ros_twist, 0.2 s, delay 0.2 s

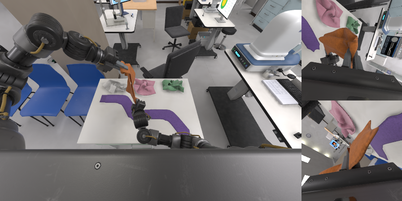R 504 99 940, 89 22 -41, -46 47 -75, 4. L 541 134 1199, 29 -64 -72, 3 -74 67, 7. Base. Camera 119 0 1553, 53 0 -85, 0 -100 0

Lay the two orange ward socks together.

right_twist: {linear: {x: 0.007, y: -0.007, z: 0.006}, angular: {x: -0.59, y: -0.24, z: 0.20}}
right_gripper: {position: 0.000}
left_twist: {linear: {x: -0.002, y: -0.022, z: 0.007}, angular: {x: 0.00, y: 0.04, z: -0.04}}
left_gripper: {position: 0.004}
cmd_vel: {linear: {x: 0.000, y: 0.000}, angular: {z: 0.00}}
